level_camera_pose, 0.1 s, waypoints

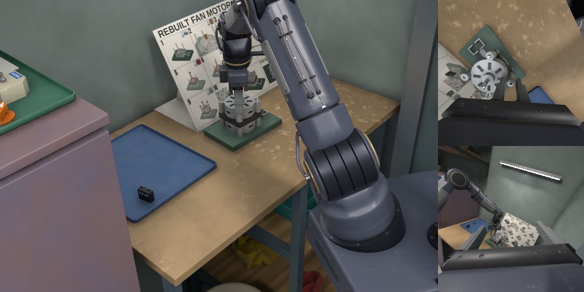R 431 368 1162, -94 7 32, 27 -39 88, 110. L 14 745 1233, 0 100 0, 0 0 -100, 21. Base. Camera 857, -3 58 82, 100 5 0
R608592541406507532527461588110 L503686558500600500500500400021 B500500500

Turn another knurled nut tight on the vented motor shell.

L503686558500600500566500425024
